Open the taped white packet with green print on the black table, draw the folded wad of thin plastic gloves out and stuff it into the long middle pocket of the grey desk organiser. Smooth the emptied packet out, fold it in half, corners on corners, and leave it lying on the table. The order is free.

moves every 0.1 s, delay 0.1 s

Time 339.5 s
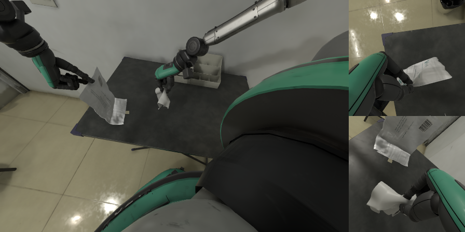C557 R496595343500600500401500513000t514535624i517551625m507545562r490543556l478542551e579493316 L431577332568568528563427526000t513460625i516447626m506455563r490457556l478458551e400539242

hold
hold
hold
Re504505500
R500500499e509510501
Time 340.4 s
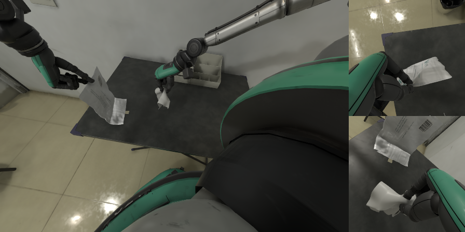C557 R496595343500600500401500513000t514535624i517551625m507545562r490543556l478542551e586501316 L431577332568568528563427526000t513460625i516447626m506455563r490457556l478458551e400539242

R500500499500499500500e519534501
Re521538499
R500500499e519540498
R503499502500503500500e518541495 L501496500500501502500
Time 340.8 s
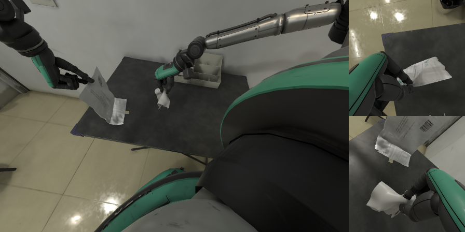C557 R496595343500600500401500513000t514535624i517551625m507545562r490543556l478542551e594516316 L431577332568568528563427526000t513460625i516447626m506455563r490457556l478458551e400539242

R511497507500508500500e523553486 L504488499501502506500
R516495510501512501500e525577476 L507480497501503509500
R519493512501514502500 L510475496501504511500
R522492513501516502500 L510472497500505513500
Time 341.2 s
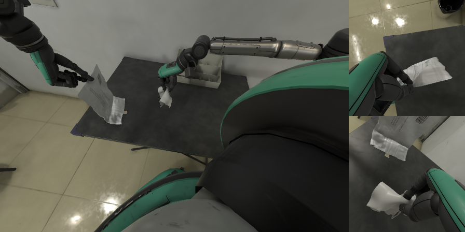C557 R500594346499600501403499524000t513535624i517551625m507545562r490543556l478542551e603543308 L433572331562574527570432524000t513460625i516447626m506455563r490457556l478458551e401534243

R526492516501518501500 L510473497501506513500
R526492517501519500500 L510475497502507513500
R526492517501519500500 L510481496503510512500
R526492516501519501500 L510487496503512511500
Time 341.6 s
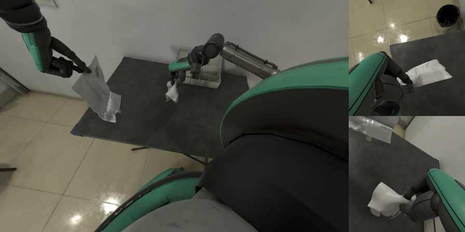C557 R509591352497600502411496545000t513535624i517551625m507545562r490543556l478542551e604555300 L436563330552582524581444517000t513460625i516447626m506455563r490457556l478458551e402529245

R525491516502519501500 L509493496504514510500
R525491516502518501500 L508496497505515510500
R525491516502518500500 L508498497506516509500e496494495
R525492517501519501500 L508499496506516509500
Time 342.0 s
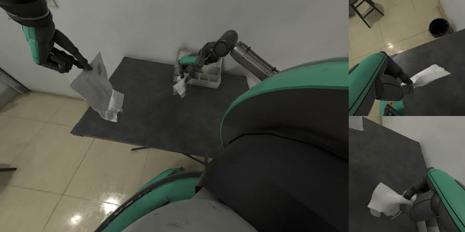C557 R521587360496600505428494569000t513535624i517551625m507545562r490543556l478542551e606563291 L439560328542589519591458495000t513460625i516447626m506455563r490457556l478458551e402525244

R525492517501519501500 L508499496506517509500
R526492517501518501500 L508499496505517509500
R526491517501518500500 L509499497505516509500
R525491517501519500500 L509499497505516509500
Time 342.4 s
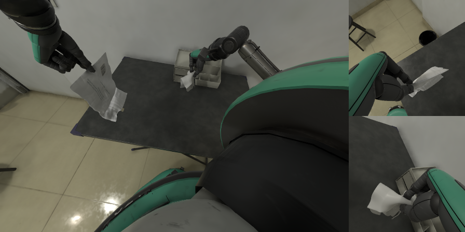C557 R532584367496600507448492585000t512536624i517551625m507545562r490543556l478542551e606565289 L442559327535592518591471471000t514460625i516447626m506455563r490457556l478458551e400524242

R524492518502519501500 L508499496506516509500
R523494519502519501500 L508499496506516509500
R521496521502519501500 L508499496505516509500
R519498524502520501500e500492510 L508499496505516509500e495496493
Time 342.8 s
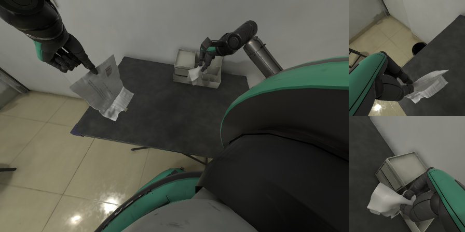C557 R541582375497599510472490596000t512536624i517550625m507545562r490543556l478542551e605566290 L446559326527595518585486450000t514460625i516447626m506455563r490457556l478458551e398523239

R517500527502520501500 L509499496505517508500e495496492
R515501528502520501500 L509499496505517508500e495497492
R514501529503520501500 L509499496504517507500
R514502529503521501500 L510500496503518507500
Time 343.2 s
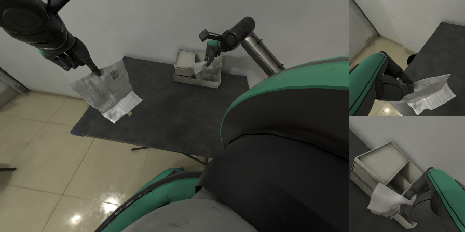C557 R548582386498599513500487599000t512536624i517550625m507545562r490543556l478542551e604561296 L449559324520596519572499431000t513460625i516447626m506455563r490457556l478458551e396522236

R514502529502521501500 L511500495503518506500
R513502529502520502500 L511501495502518506500
R513501529503520502500 L511501495502518505500
R513501529503520501500 L511500495502519505500
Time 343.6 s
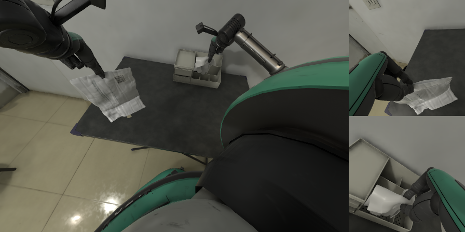C557 R553583398499599516528485595000t512536624i517550625m507545562r490543556l478542551e602553304 L453559322516597518552507415000t514459625i516447626m506455563r490457556l478458551e395523234

R513501526502518501500e494461522 L510500495502517505500
R513500522502516501500e492473518 L508500496501514504500
R512500519502514501500 L507500497501512504500
R507501514502510501500 L508500496501513504500
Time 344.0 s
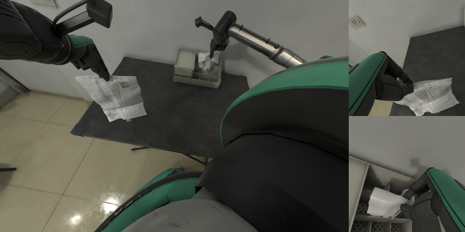C557 R559584408502598518550483585000t511536624i517550625m507545562r490543556l478542551e599544312 L457559321513598517531512406000t514459625i516447626m506455563r490457556l478458551e393524232

R502501507501505500500 L510500496501516505500e497498495
L511500495501518505500e498499496
L511500495502518505500e498500496
L511500495502518505500e498500496
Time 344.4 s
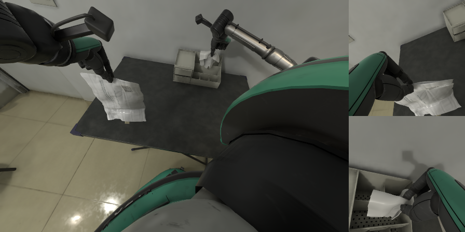C557 R560584411503598519556483581000t511536624i517550625m507545562r490543556l478542551e597547313 L461559319510598516509515402000t514459625i516447626m506455563r490457556l478458551e393523230

L511501495502518506500
L511500495502519506500
L511500494502519505500
L509500496501515504500
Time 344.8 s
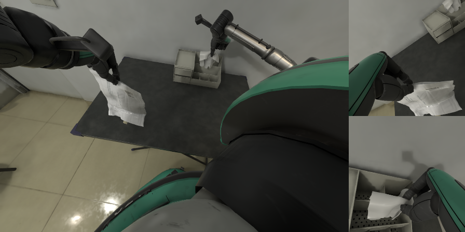C557 R560584411503598519556483581000t511536624i517550625m507545562r490543556l478542551e597547313 L465560317506598517482518403000t513459625i516447626m506455563r490457556l478458551e392523229

hold
hold
L500499500
hold
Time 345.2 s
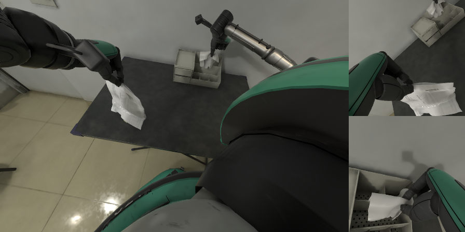C557 R560584411503598519556483581000t511536624i517550625m507545562r490543556l478542551e597547313 L466560316505598517472517406000t513459625i516447626m506455563r490457556l478458551e392524229

hold
hold
hold
hold
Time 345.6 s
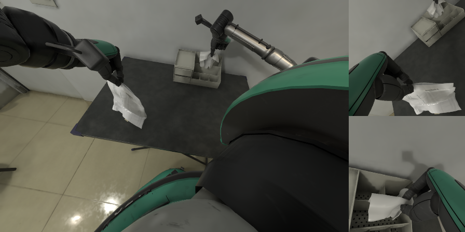C557 R560584411503598519556483581000t511536624i517550625m507545562r490543556l478542551e597547313 L466560316505598517472517405000t513459625i516447626m506455563r490457556l478458551e392524229

hold
hold
hold
hold
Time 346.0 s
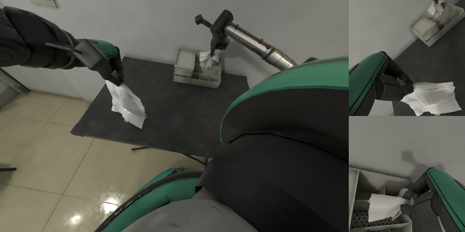C557 R560584411503598519556483581000t511536624i517550625m507545562r490543556l478542551e597547313 L466560316505598517472517405000t513459625i516447626m506455563r490457556l478458551e392524229

hold
hold
hold
hold
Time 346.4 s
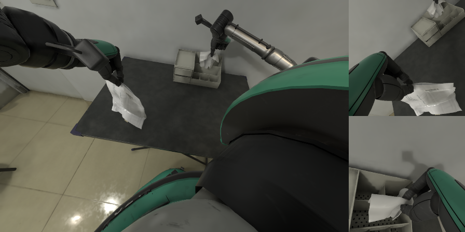C557 R560584411503598519556483581000t511536624i517550625m507545562r490543556l478542551e597547313 L466560316505598517472517405000t513459625i516447626m506455563r490457556l478458551e392524229

hold
hold
hold
hold
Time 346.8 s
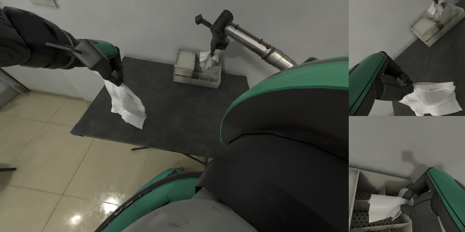C557 R560584411503598519556483581000t511536624i517550625m507545562r490543556l478542551e597547313 L466560316505598517472517405000t513459625i516447626m506455563r490457556l478458551e392524229

hold
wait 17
R500505500500501500500 L500503500499496497500
R500511500500502501500 L499506501497492494500
R501516501500503501500 L499509501496490493500
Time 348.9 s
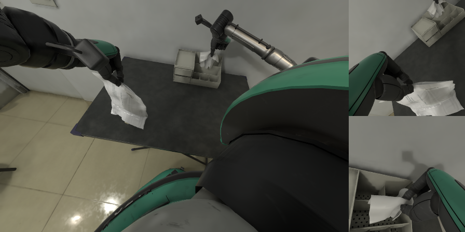C557 R560585411503598519557483581000t511536624i517550625m507545562r490543556l478542551e596548313 L466561317507598516476517404000t513459625i516447626m506455563r490457556l478458551e392525229

R501517501500503501500 L500511502496491493500
R501517501500503500500 L501515503496494495500
R501518501500503500500 L501519504497496497500e502506505
R501519502500503500500 L502521507497498500500
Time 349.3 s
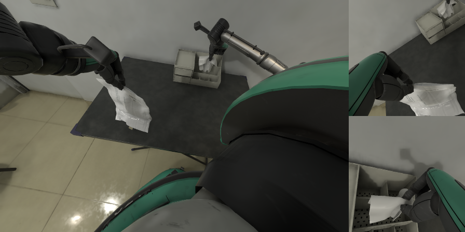C557 R560592411503598519560483578000t511536624i517550625m507545562r490543556l478542551e595553313 L467566317514598511488513402000t513459625i516447626m506455563r490457556l478458551e393527231

R502519502501503501500 L503522512497499501500
R501519502 L505520519497500501500
R501519501500502500500 L507520525497500501500
R501519501 L509519531497500501500
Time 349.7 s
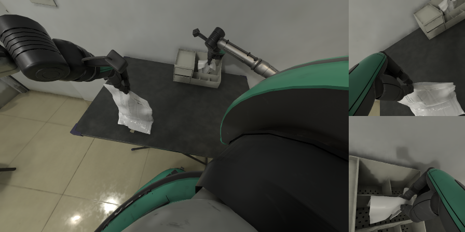C557 R561600412502598519563483576000t511536624i517550625m507545562r490543556l478542551e593557313 L468574323513599507489509401000t513459625i516447626m506455563r490457556l478458551e397530238

R501519501500501500500e497505500 L510519535496500501500
R501520501 L511522537495500502500
R500519501 L511525537494500502500
R500519500500501500500 L511529535494500502500
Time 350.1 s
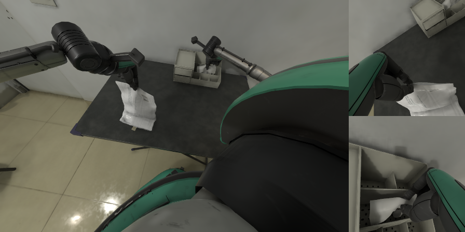C557 R561608412503598519564484575000t511536624i517550625m507545562r490543556l478542551e591559313 L473583337511599500488501401000t513459625i516447626m506455563r490457556l478458551e407533250

R500517500 L509530534495500502500e535510527
R500511500 L508531532496500502500e534511523
L508530529e533518519
R500501499 L508531525e530526514
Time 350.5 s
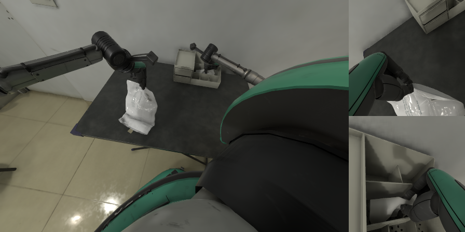C557 R561614413503598519564484575000t511536624i517550625m507545562r490543556l478542551e590562313 L476595350509599492488493401000t513459625i516447626m506455563r490457556l478458551e421539260

L506528523500499500500e529523511
L505527520
L505525518
L505524516
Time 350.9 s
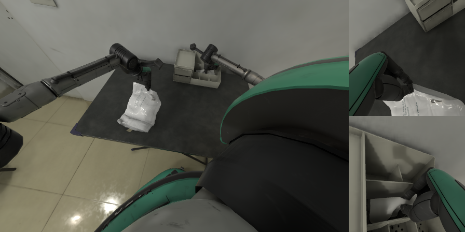C557 R561614412503598519564484575000t511536624i517550625m507545562r490543556l478542551e590562313 L479607358509599491489492401000t513459625i516447626m506455563r490457556l478458551e433547264

L504521514
L502513509
hold
hold
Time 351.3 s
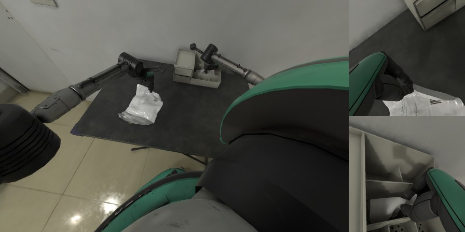C557 R561614412503598519564484575000t511536624i517550625m507545562r490543556l478542551e590562312 L480614363509599491489492401000t513459625i516447626m506455563r490457556l478458551e440550265

hold
hold
hold
R500498499
R500496499t506519493i504482491m500500502r500499501l500500501
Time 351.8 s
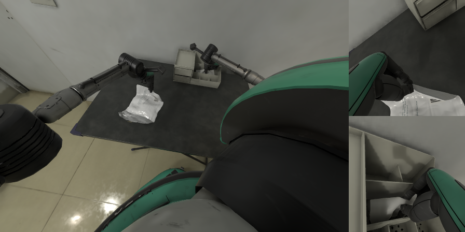C557 R561614412503598519564484575000t511536624i517550625m507545562r490543556l478542551e590561313 L480614363509599492489493401000t513459625i516447626m506455563r490457556l478458551e440550265

R500493499t505508497i501496497m500499506r500499502l501498503
R500491499t504497500i499510500m500498510r500496506l501498505
R500487498t504494501i499512500m500499508r500498506l501498507
R500482498t503493501i498512500m500500502
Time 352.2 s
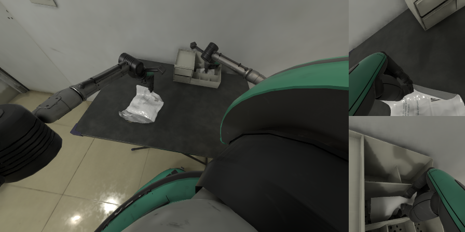C557 R561612412503598519564484575000t513536623i517553625m507544569r490541559l479540553e591561313 L480614363509599492489493401000t513459625i516447626m506455563r490457556l478458551e440550265

R499479497500499500500t501496501i499507501m500500502r500500502l500500504
R500478495500497500500t500499500i500502500r500500502
R500477492500494500500i500499500r500500502
R500477489500491501500r500500502
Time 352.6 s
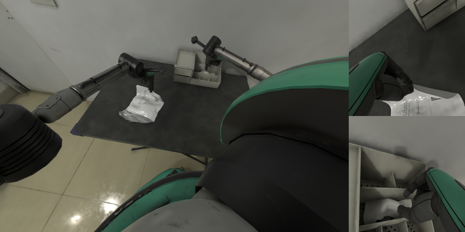C557 R561603411502598519562483576008t515530624i516564625m507543573r490540564l478539560e595554312 L480614363509599492489493401000t513459625i516447626m506455563r490457556l478458551e440550265

R501480488500490500500r500500502e521450495
R496483490500489500500e513429501
R495485490500490500500e500409505
R497484487500489500500e493414500
